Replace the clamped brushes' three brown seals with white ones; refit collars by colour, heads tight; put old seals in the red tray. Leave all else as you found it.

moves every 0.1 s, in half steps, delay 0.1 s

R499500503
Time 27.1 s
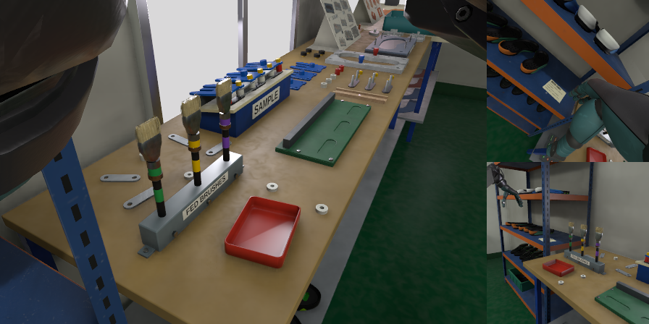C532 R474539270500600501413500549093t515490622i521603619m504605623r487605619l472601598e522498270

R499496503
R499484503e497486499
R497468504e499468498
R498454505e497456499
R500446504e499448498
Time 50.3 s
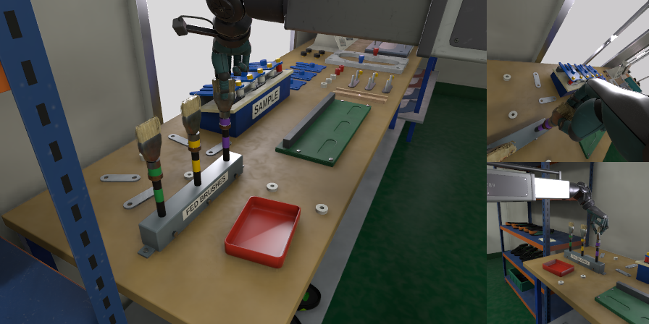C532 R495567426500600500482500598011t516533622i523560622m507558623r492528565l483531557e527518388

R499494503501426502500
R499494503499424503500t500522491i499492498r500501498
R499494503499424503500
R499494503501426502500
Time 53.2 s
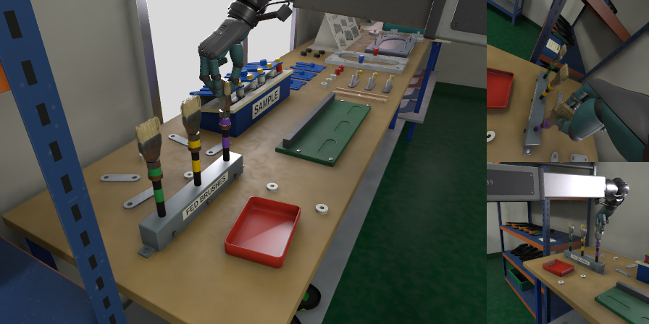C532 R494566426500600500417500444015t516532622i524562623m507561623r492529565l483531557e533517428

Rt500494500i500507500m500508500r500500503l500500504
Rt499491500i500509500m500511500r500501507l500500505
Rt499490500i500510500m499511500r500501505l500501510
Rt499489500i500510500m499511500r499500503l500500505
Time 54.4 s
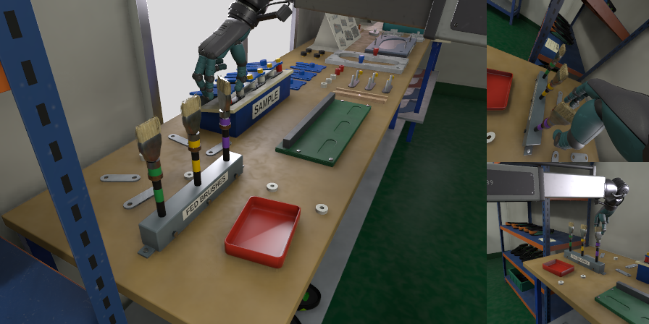C532 R494566426500600500414500448057t515511622i524584623m506583623r491531578l482532569e534517427

R502500499500606500500l500500501
R502500499502610499500
R499502498502612499500
R499502498503612501500
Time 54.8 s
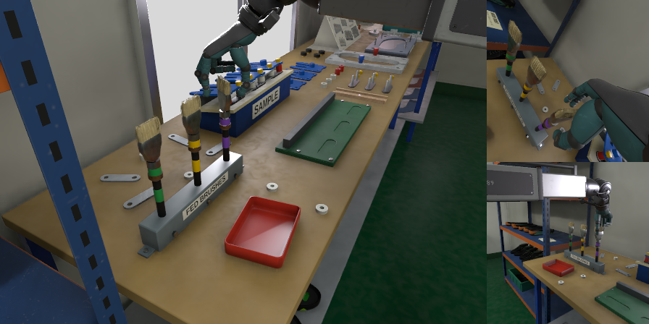C532 R495567426501600499402501519057t515511622i524584623m506584623r491532578l482532570e541517411

R497500499503610501500
R497500499503610501500
R497500499502612499500
R498500501502612499500
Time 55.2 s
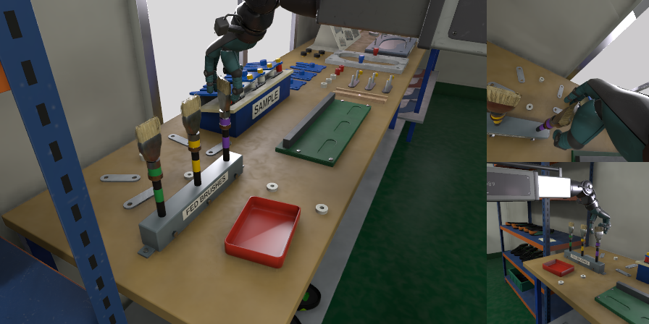C532 R495567425500600499444501583057t515511622i524584623m506584623r491532578l482532570e536518394

R496500502502612499500
R496502502502612499500
R496502502501612497500
R496500502501612497500
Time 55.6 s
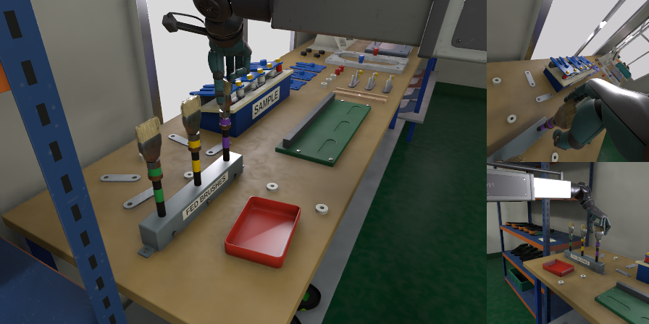C532 R494567425498600499520501598057t515511622i524584623m506584623r491532578l482532570e518518387

R496500502500610496500
R498502501500604496500
R499500503499568498500
R499500503499528498500
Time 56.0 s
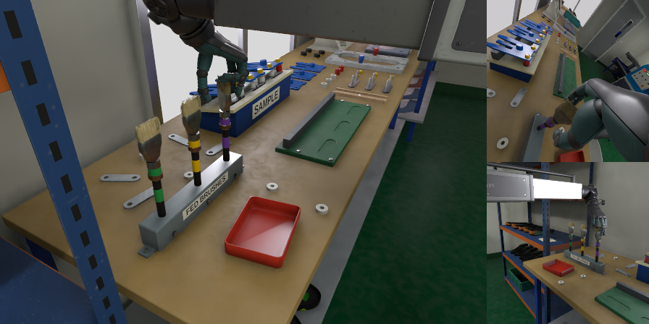C532 R494568425499600501581500559057t515511622i524584623m506584623r491532578l482532570e498518393

R501498502
hold
hold
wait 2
R500500504
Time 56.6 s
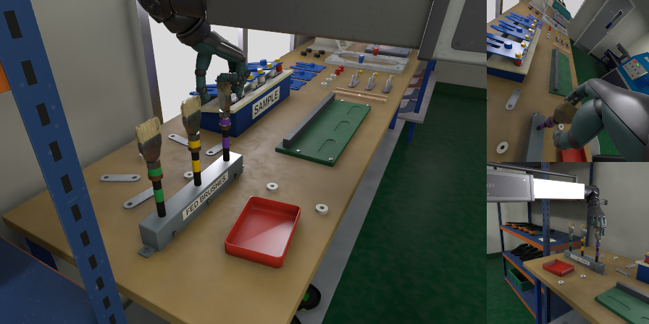C532 R494567425500600500584500554057t515511622i524584623m506584623r491532578l482532570e495518396

hold
hold
hold
R506500499t500502500i500499500m500496500
R512500498t500506500i500495500m500493500
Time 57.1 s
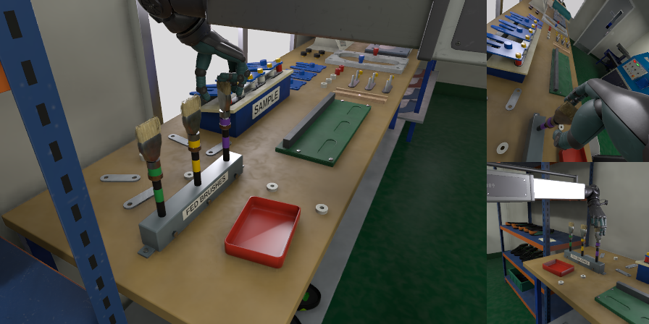C532 R494568426500600500584500554057t515511622i524584623m506583623r491532578l482532570e495518396

Rt500509500i500492500m500490500
Rt500510500i500490500m500489500
R501500502i500491500m500489500
Rt500505500i500493500m500494500
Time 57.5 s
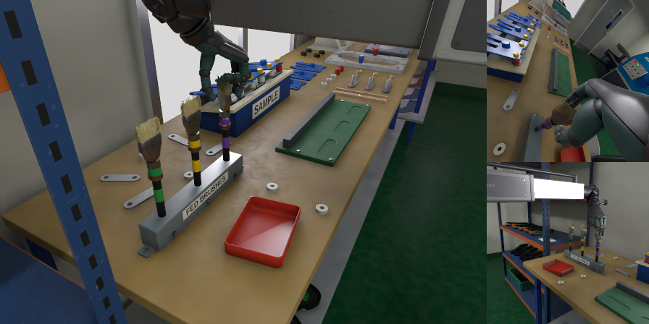C532 R495568425500600500584500554040t515519622i524576623m506573623r491532578l482532570e497518396

Rt500504500i500493500m500495500
Rt500506500i500494500
Rt500503500
Rt500504500i500494499m500496500
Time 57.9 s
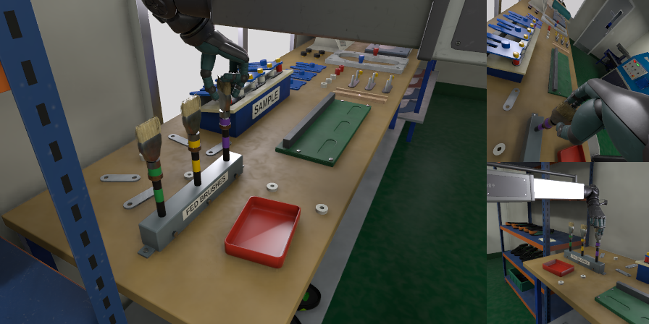C532 R495568425500600500584500554024t515526622i524566623m506565623r491532578l482532570e497518396

Rt500504500i500493499m500494500
Rt500505500m500494500
Rt500505500i500499500m500494500
Rt500505500i499502500m500494499
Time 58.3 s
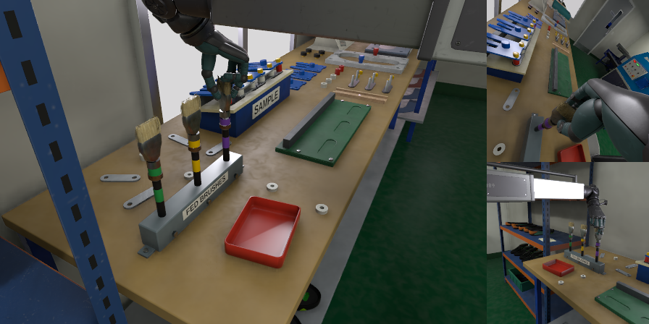C532 R495568425500600500584500554015t515530622i524561623m506560623r491532578l482532570e497518396

Rt500505498i499497499m500496498r500500499
Rt501513495i499492498m499493496r500499496l501499497
Rt502520491i498488497m499489494l502499496
R499500503500482500500r500499496
R499500503500454500500t502520492m499489495r500499496l502500496
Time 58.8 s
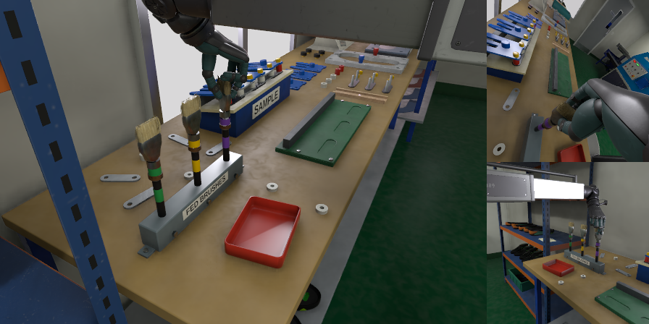C532 R495568425500600500583500555011t515533621i523560622m507558623r492531575l483531567e497518396

R501498502500432500500i499490497r500499496l501499496
R501498502500426500500r500499496l501499496
R499498503501426502500r500499496l501499496
R499496503501426502500r500499496l501500496
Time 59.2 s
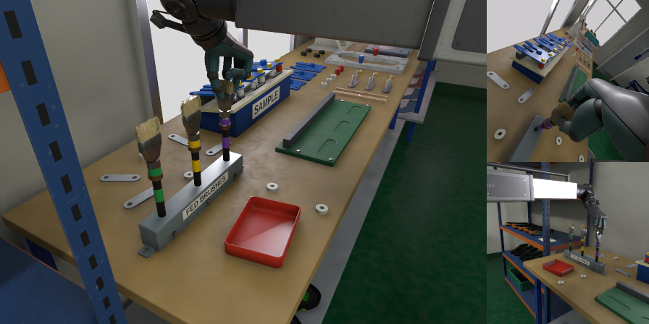C532 R495568426500600500544500590011t515532622i524559622m506558623r492529571l484530562e509518388

R500496500501426502500r500499496
R500494500500426500500r500499496l500500498
R500494500500446500500r500500496l500500498
R500494500501474502500
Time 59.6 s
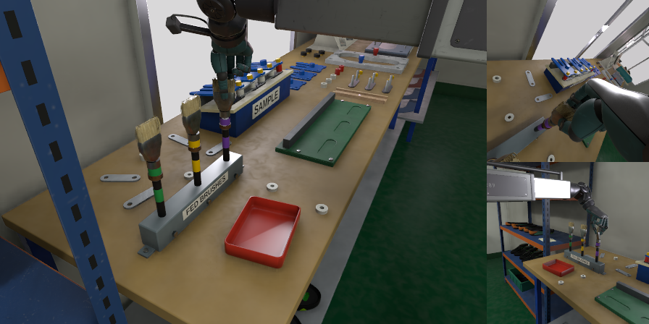C532 R495567426501600500497500600011t516532622i524559622m506558623r492528567l483530558e522518386

hold
Rr500500497l500501500
hold
R500496500498482501500
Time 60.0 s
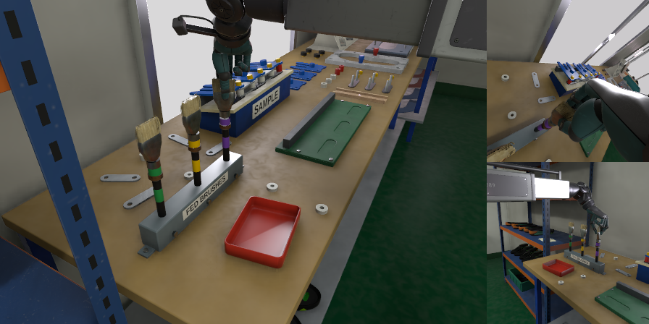C532 R495567426500600501494499600011t515532622i524559622m506558623r492529565l483531556e523518386

R500496500498454501500
R500494500498434501500
R500494500500428500500
R500494500500426500500
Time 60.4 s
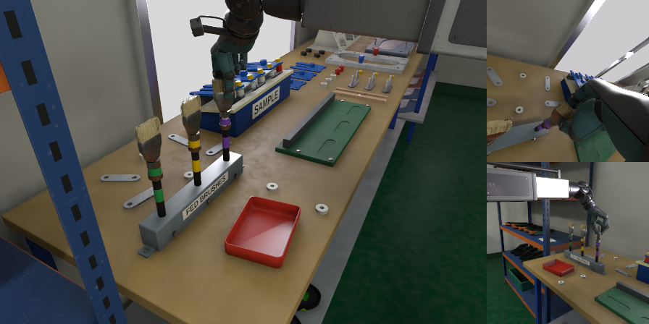C532 R495567426500600500455500589011t515533622i524559622m506558623r492529564l483531556e532518390

R500494500499426503500
R500494500499426503500
R500494500498426501500
R500494500498444501500
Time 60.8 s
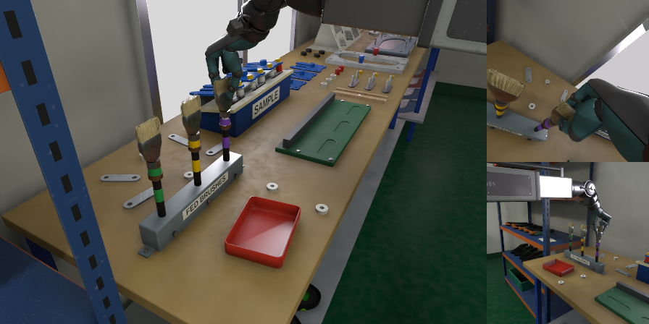C532 R495567426500600500416500555011t515533622i524559622m506558623r492529564l483531556e540518399

R500494500498472501500
R502494499
hold
hold
R502494499500482500500
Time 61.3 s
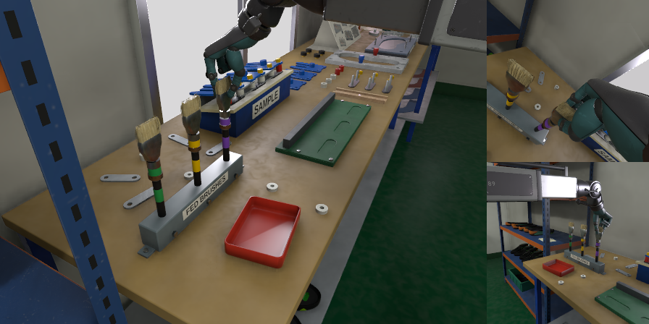C532 R495567426500600500410500544011t515533622i524559622m506558623r492529564l483531556e541518402

R502494499500454500500
R500494500498434501500
R500494500498428501500
R502494499498426501500
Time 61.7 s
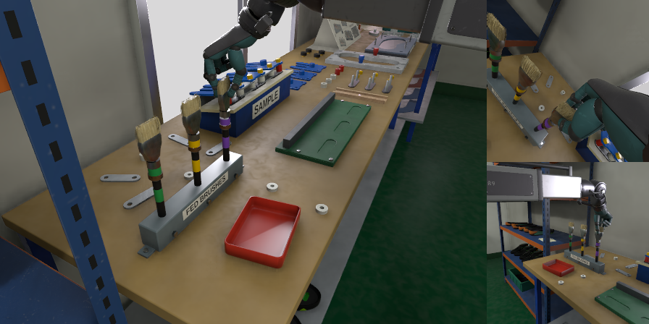C532 R494567426500600500401500512011t515533622i524559622m506558623r492529564l483531556e542518411

R502494499500426500500
R502494499499424498500
R502494499497426499500
R501494502497444499500
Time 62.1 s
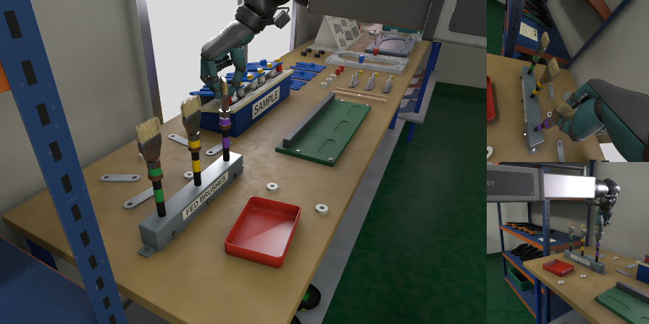C532 R494567426500600501408500460011t515533622i524559622m506558623r492529564l483531556e536518424

R503494501498472501500
R503494501
hold
R499500503499500498500
